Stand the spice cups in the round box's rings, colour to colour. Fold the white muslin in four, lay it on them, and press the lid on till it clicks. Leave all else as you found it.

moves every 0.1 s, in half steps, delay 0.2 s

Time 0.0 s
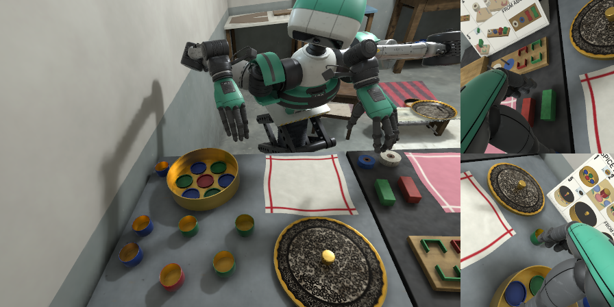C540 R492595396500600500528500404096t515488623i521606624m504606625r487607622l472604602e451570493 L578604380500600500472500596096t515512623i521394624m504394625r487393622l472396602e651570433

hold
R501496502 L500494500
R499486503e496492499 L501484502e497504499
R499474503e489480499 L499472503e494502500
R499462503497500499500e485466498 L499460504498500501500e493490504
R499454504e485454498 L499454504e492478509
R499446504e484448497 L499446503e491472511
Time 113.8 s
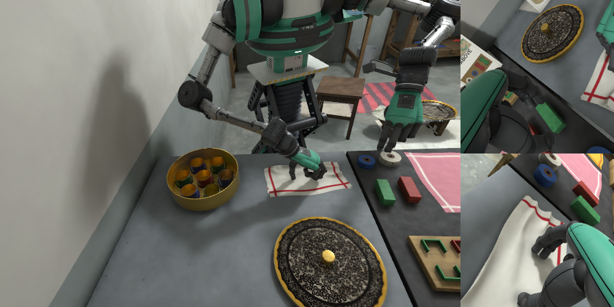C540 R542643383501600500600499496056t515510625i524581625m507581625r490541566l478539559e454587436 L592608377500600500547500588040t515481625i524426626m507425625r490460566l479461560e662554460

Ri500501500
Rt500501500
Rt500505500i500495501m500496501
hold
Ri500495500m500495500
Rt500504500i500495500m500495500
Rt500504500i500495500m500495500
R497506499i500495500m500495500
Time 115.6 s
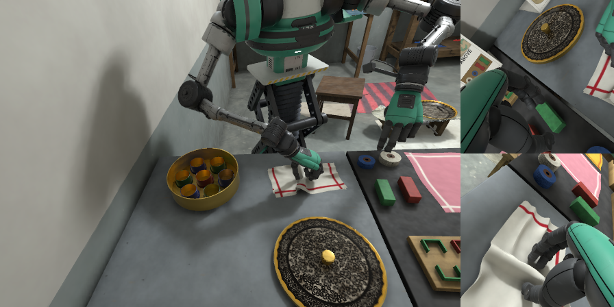C540 R542642383501600500600499496025t515525625i524566626m507563625r490541566l478539559e455587436 L592608377500600500547500588040t515481625i524426626m507425625r490460566l479461560e662554460

Rt500507499i500492499m500494499
Rt500506499i500493499m500495500
Ri500495500m500496500
Rt500504500i500495500m500496500
Rt500505500i499500500m500495500
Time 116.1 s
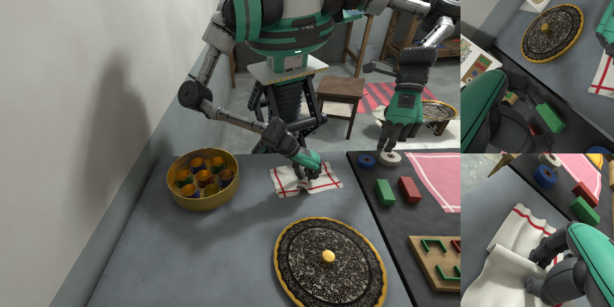C540 R542643383501600500600499496007t515533624i524555625m507555625r490541566l478539559e455587436 L592608377500600500547500588040t515481625i524426626m507425625r490460566l479461560e662554460

Rm500495500
Rt500507500m500495500
Rt501504499i500499499m499498499
Rt501508498i500495499m499497498
Rt501512496i499493498m499494497r500500497l500501498
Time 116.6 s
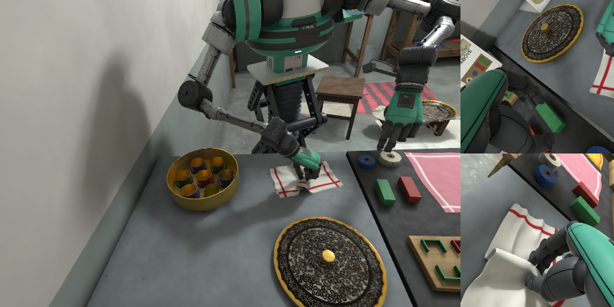C540 R542642383501600499600499496002t514535625i523554626m507550626r490541566l478539559e455587436 L592608377500600500547500588040t515481625i524426626m507425625r490460566l479461560e662554460

Rt502515495i499492498m499492497l501500497
Rr500500497l501501497
Rr500500497l501501498
Ri498494498r500500497l501500498
Rl500500498
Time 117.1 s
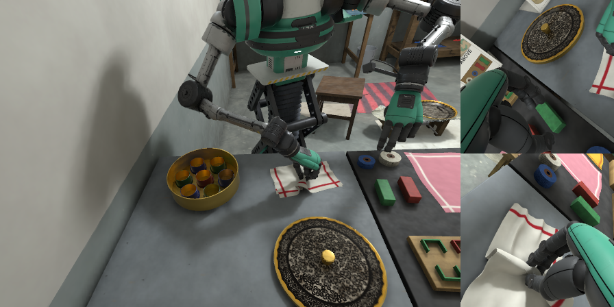C540 R542642383501600499600499496000t514536625i524551625m506550626r490541563l479539557e455587436 L592608377500600500547500588040t515481625i524426626m507425625r490460566l479461560e662554460

Rr500500497l500500498
Rl500500498
Rr500501497l500501498
Rl500501498
hold
Rr499501499l500501499
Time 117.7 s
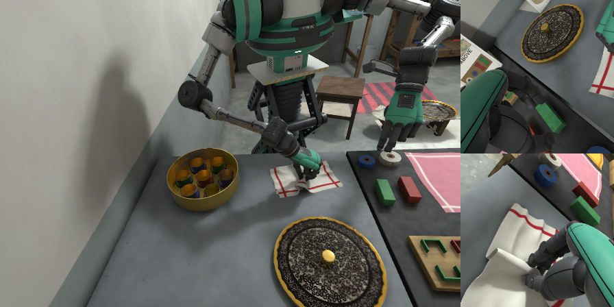C540 R542642383501600499600499496000t514536625i524551626m506550626r490541558l479541552e455587436 L592608377500600500547500588040t515481625i524426626m507425625r490460566l479461560e662554460

hold
R497506499
Rr500501499
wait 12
R498504501
R498498501
R497484499
R497468499
R499458498m500493496
R500458500
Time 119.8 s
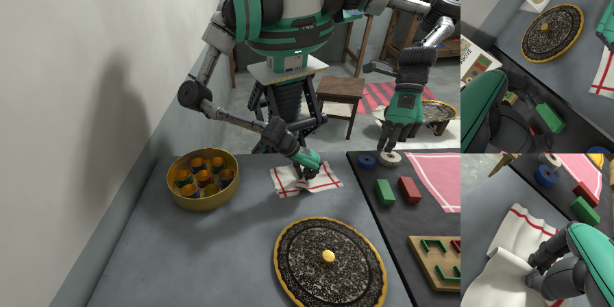C540 R541642383500600500600500496000t515536625i524550625m506549626r490543556l478542551e454587436 L592608377500600500547500588040t515481625i524426626m507425625r490460566l479461560e662554460

R500472500 L500500500
hold
hold
R500500500
hold
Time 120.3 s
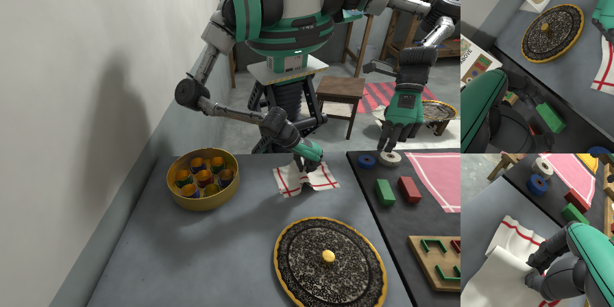C540 R541634383500600500600500496000t515536625i524551626m507550626r490543556l478542551e453585434 L592608377500600500547500588040t515481625i524426626m507425625r490460566l479461560e661554460

hold
R500470500
R500440500
R499416498
R500410500
R497404499502502499500
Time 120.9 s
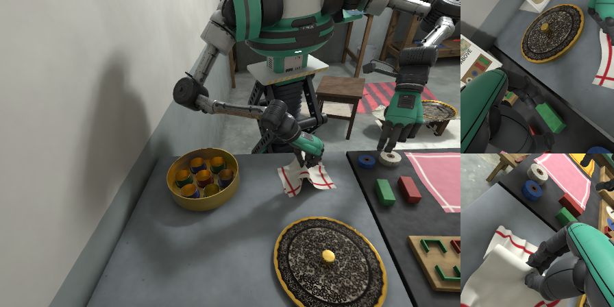C540 R541626383500600499600500496000t515536625i524551626m507550626r490543556l478542551e452584433 L592608377500600500547500588040t515481625i524426626m507425625r490460566l479461560e661554460

R490408495502506499500
R464434484500514500500
R438464475500524500500
R420490471500530500500
R415502470500532500500e450468543
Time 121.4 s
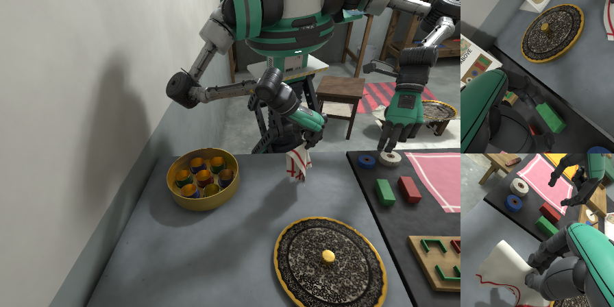C540 R537606381500600499599500489000t515536625i524551626m507550626r490543556l478542551e448578429 L592608377500600500547500588040t515481625i524426626m507425625r490460566l479461560e661554460

R415506468500532500500
R417506467501532502500
R417506467501532502500
R417506469500532500500
R417506469500534500500
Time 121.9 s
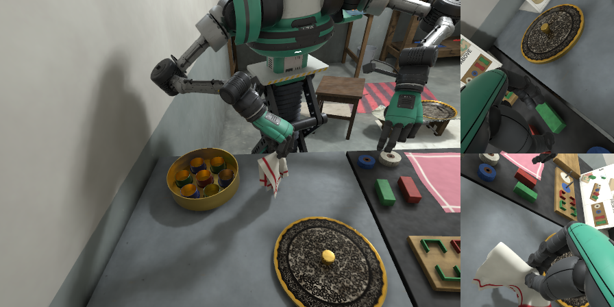C540 R516606373500600500593500462000t515536625i524551626m507550626r490543556l478542551e436569439 L592608377500600500547500588040t515481625i524426626m507425625r490460566l479461560e662554460

R417506469501534502500
R417506469501532502500
R417506469501532502500
R414506474501532502500
R416510484500530500500
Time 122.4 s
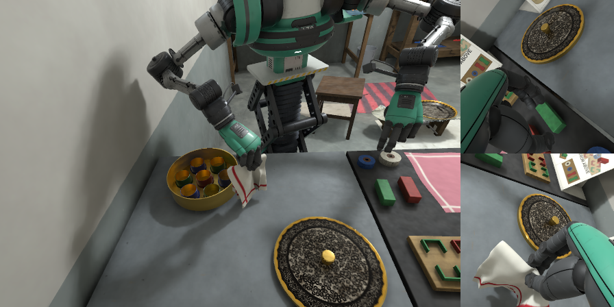C540 R495608365501600500578499438000t515536625i524551626m507550626r490543556l478542551e431566449 L592608377500600500547500588040t515481625i524426626m507425625r490460566l479461560e662554460

R423514507500522500500
R429520528501514502500
R441522546
R448524554
R455526556
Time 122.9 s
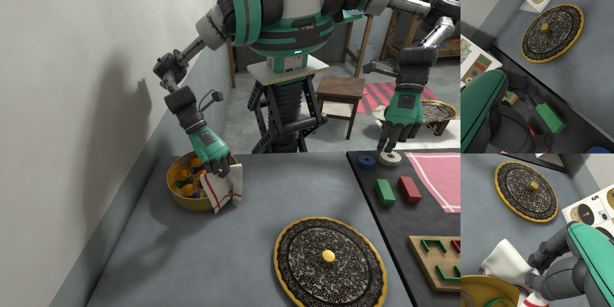C540 R475611366501600500564499423000t515537625i524551626m507550626r490543556l478542551e432570460 L592608377500600500547500588040t515481625i524426626m507425625r490460566l479461560e662554460

R457528555500500500500
R458532555
R458536555
R458538553
R459540550
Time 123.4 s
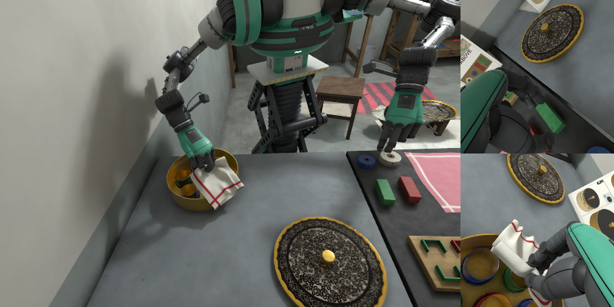C540 R464618379501600499564499423000t515537625i524551626m507550626r490543556l478542551e436573478 L592608377500600500547500588040t515481625i524426626m507425625r490460566l479461560e662554460

R459542550
R461542550
R464540547
R470534539
R482520522
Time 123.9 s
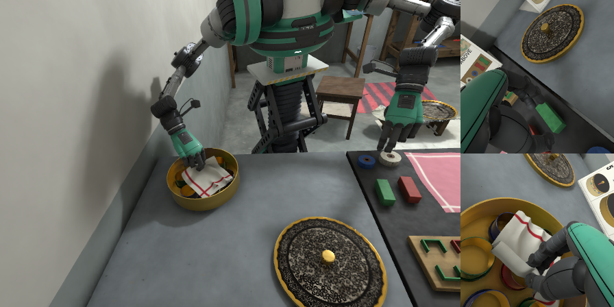C540 R453629392500600499564499423000t515537625i524551626m507550626r490543556l478542551e441574491 L592608377500600500547500588040t515481625i524426626m507425625r490460566l479461560e662554460

R494508508
hold
R500500500
hold
hold
hold
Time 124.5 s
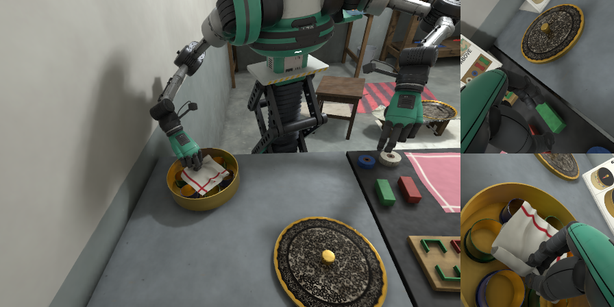C540 R450632396500600500564499423000t515537625i524551626m507550626r490543556l478542551e443574494 L592608377500600500547500588040t515481625i524426626m507425625r490460566l479461560e662554460

Rt501506498i500503500m499502499r500499502l500499501
Rt500490500i501517501m500518500r500499504l501497503
Rt500479500i502529501m500525500r500498508l501498507
Rt500477500i500520500m500521500
Ri499515499m500515500l500500504
Ri498505499r500500502l500500502
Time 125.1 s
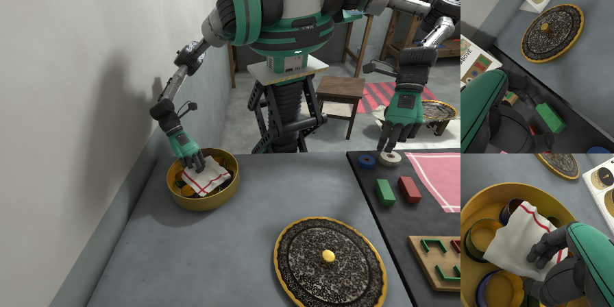C540 R450632396500600500564500423031t515524625i525571627m507569626r490541562l479539556e443574494 L592608377500600500547500588040t515481625i524426626m507425625r490460566l479461560e662554460

Rm500504500r500500502
hold
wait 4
R495500506
R493498511
R490498514
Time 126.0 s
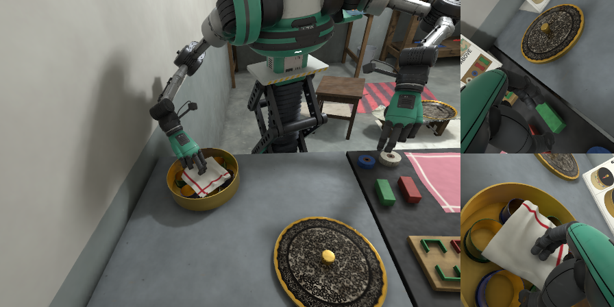C540 R450632396500600500564500423050t515514624i523580626m507579626r490540566l479539559e443574494 L592608377500600500547500588040t515481625i524426626m507425625r490460566l479461560e662554460

R490496514
R488496514e509504510
R488494514e516510510
R486488517e520514511
R485478519e514506512
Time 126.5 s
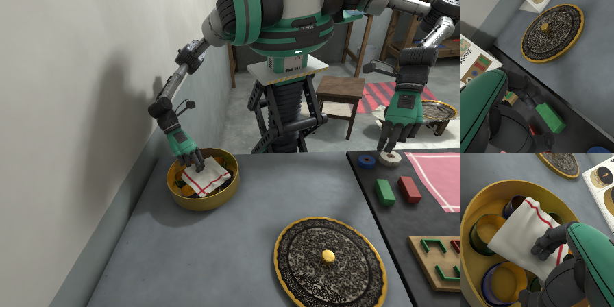C540 R447632399500600499564499423050t515514624i523580626m507579626r490540566l479539559e444574497 L592608377500600500547500588040t515481625i524426626m507425625r490460566l479461560e662554460

R488458514e509502510
R494436506e509508501
R498426501e505508496
R500436500
R500460500
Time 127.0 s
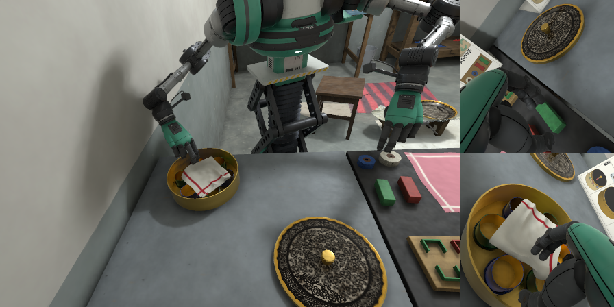C540 R444623402500600499564499423050t515514624i523580626m507579626r490540566l479539559e448576499 L592608377500600500547500588040t515481625i524426626m507425625r490460566l479461560e661554460

hold
hold
hold
R522500476500506500500t500502500i500499499m500499499
R546502452500512500500t500507500i500497500m500497499r500500499
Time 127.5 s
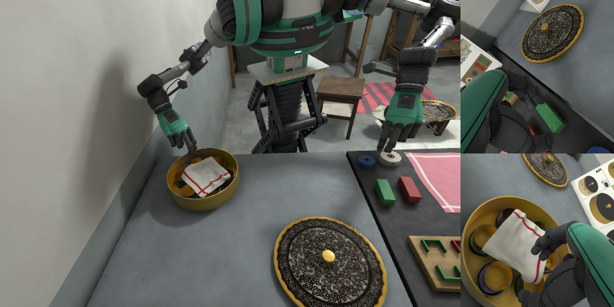C540 R444615402500600500564500423050t515514624i523580626m507579626r490540566l479539559e448576499 L592608377500600500547500588040t515481625i524426626m507425625r490460566l479461560e662554460

R568502430500516500500t500503500m500498500r500499500
R578502421500518500500t500502500i500499500r500499500
R585502415500520500500t500499500i500499500r500500501
R586502412498522501500
R586502412498522501500
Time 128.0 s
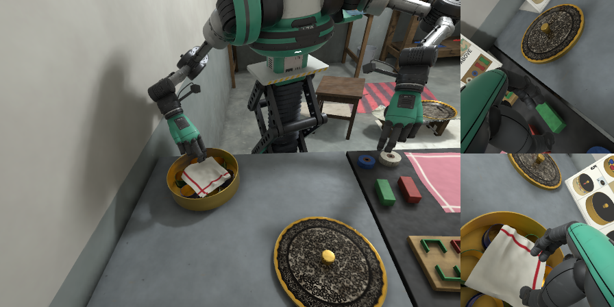C540 R456615391500600500556500417044t515518624i523577626m507577625r490540566l479539559e445579491 L592608377500600500547500588040t515481625i524426626m507425625r490460566l479461560e662554460

R586502414498520501500
R586502414498520501500
R586502412498522501500
R588502412498522501500
R588502414498522501500
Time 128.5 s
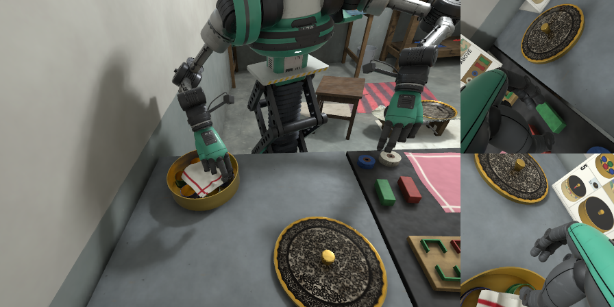C540 R478617369500600501540501408044t515518624i523576625m507577625r490540566l479539559e443584469 L592608377500600500547500588040t515481625i524426626m507425625r490460566l479461560e662554460

R586502414498520501500
R586502414498520501500
R588502414498522501500
R588502414497522499500
R588502414497520499500
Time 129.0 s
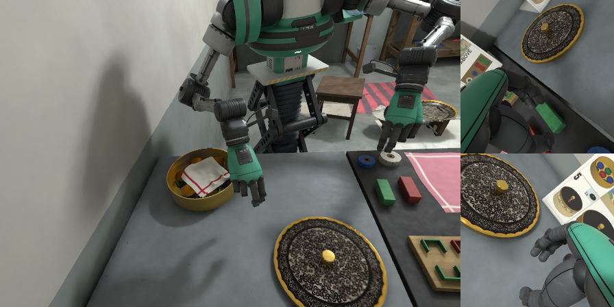C540 R499618348500600501523501403044t515518624i523576625m507577625r490540566l479539559e454590442 L592608377500600500547500588040t515481625i524426626m507425625r490460566l479461560e661554460

R588502414498520501500
R591502415498520501500
R589504416498520501500
R586512419498520501500
R577522426498518501500
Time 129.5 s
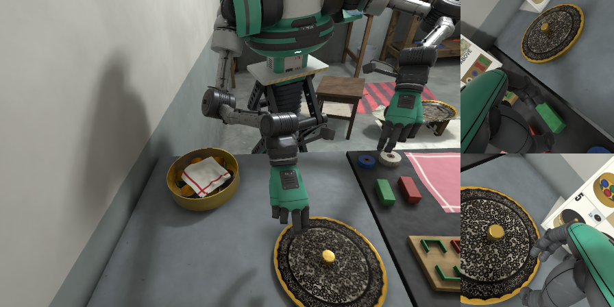C540 R521619326500600501504501400044t515518624i523576625m507577625r490540566l479539559e478590421 L592608377500600500547500588040t515481625i524426626m507425625r490460566l479461560e661554460

R553540450498512501500
R528550475498506501500
R508538493
R504516501
R501502502498500501500
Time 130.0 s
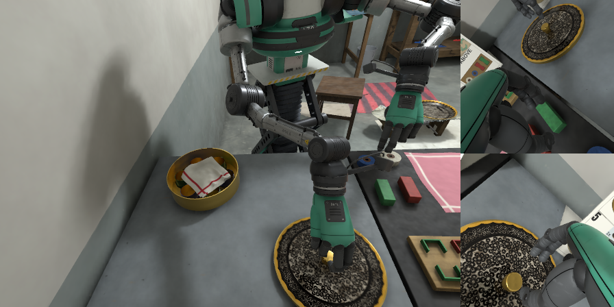C540 R536626311500600501491501400044t515518624i523576625m507577625r490540566l479539559e497582409 L592609377500600500547500588040t515481625i524426626m507425625r490460566l479461560e662554460

hold
hold
R499516504t500505500i500494500m500494500
R500532508t500511500i500489500m500489500
R502544512t500511500i500488500m500488500
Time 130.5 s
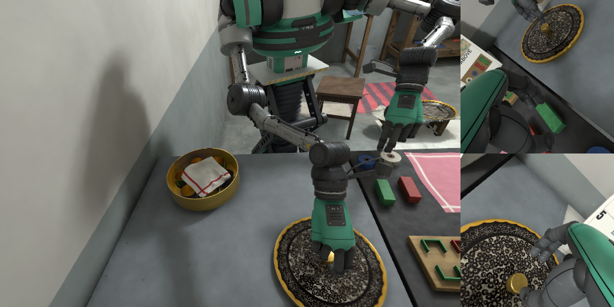C540 R537628311500600500491500400044t515518624i523576625m507577625r490540566l479539559e498582410 L592608377500600500547500588040t515481625i524426626m507425625r490460566l479461560e662554460

R501544510t500510500i500494500m500494500e494508508
R499540509t500503500i500494500m500494500e493504504
R495538506t500502500
R497540503t501502501
Rm500499500
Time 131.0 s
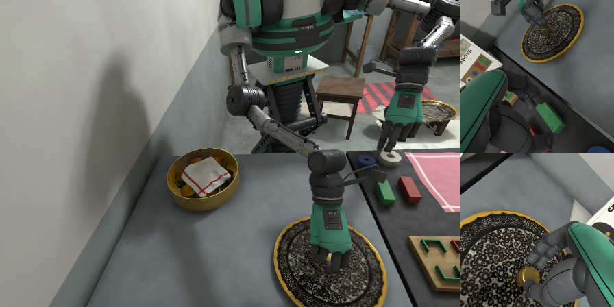C540 R537635313500600499491499400020t514530624i523564626m507564626r490540566l479539559e497584411 L592608377500600500547500588040t515481625i524426626m507425625r490460566l479461560e662554460

Rm500499499
Rt502501500i500497499m500496498r500500499
Rt502504499i500495499m499495498r500500498l500500499
Rm499494498r500500497l500500498
hold
Rr500501498
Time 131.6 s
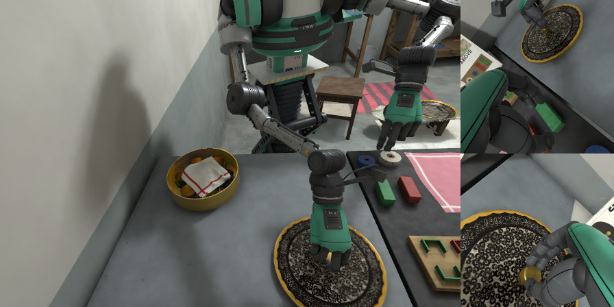C540 R538635313500600499491499400016t513531623i524559625m506563625r490540565l478539559e498584411 L592608378500600499547501588040t515481625i524426626m507425625r490460566l479461560e661554460

R492538502t503505500
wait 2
R492534502
R492512502
R492482500
R494440500
R492404507l501500499
R472400530499494498500t500498501i500504500m501503501r500499503l500500502
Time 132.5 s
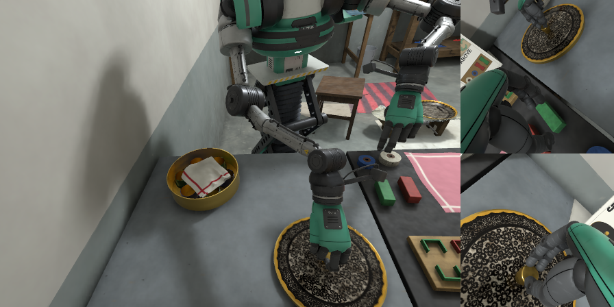C540 R537633313500600501491501400010t515534623i524557625m506559624r490541563l478539557e497584411 L592609376500600500547500588040t515481625i524426626m507425625r490460566l479461560e662554460

R448424554500486500500
R425460569502482499500r500500502l500500502
R417486576502480499500r500500501
R410500580502478499500
R410502582502478499500
